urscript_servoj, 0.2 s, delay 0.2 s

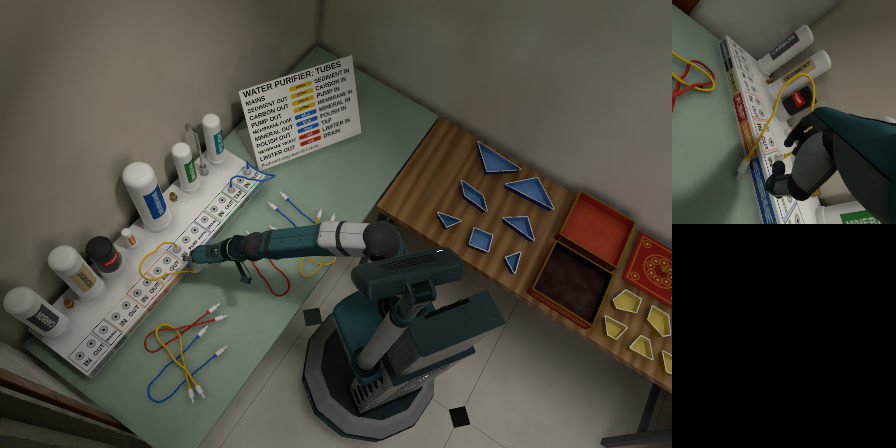R joints -59 18 107 1 -17, 378 529 126, 30 16 -94, 29 92 25, 16, tips 17 26 106, 17 69 108, 7 44 74. Torso joints 480. Base. Camera -260 534 1580, 38 -26 -89, -37 -92 11
servoj([-1.0221, 0.3218, 1.8702, 0.0242, -0.2968])
rq_move(213)
set_thumb([0.017, 0.026, 0.106])
set_index([0.017, 0.069, 0.108])
set_middle([0.007, 0.044, 0.074])
set_torso([0.480])
set_base([0.000, 0.000, 0.0000])

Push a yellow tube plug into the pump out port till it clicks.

servoj([-1.0577, 0.3487, 1.7994, 0.1310, -0.6518])
rq_move(214)
set_thumb([0.017, 0.025, 0.106])
set_index([0.016, 0.069, 0.108])
set_base([0.000, 0.000, 0.0002])
